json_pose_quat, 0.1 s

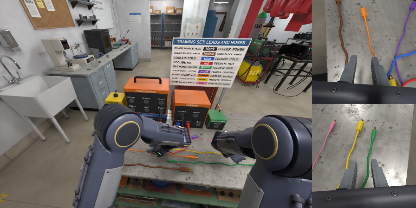R 430 -386 115, 22 -66 -72, -95 -32 1, 25. L 419 78 120, 17 67 -72, 97 -25 -1, 26. Base. Camera 60 8 690, 80 8 -59, 10 -100 0
{"right": {"position": [0.430, -0.386, 0.115], "rotation": [0.221, 0.755, -0.538, 0.304], "gripper": 0.025}, "left": {"position": [0.419, 0.078, 0.120], "rotation": [0.233, -0.735, -0.565, -0.294], "gripper": 0.026}, "base": [0.000, 0.000, 0.000]}

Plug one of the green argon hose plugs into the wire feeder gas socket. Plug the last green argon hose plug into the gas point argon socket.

{"right": {"position": [0.408, -0.410, 0.099], "rotation": [0.243, 0.711, -0.593, 0.291]}, "left": {"position": [0.395, 0.059, 0.102], "rotation": [0.257, -0.686, -0.620, -0.280], "gripper": 0.023}}
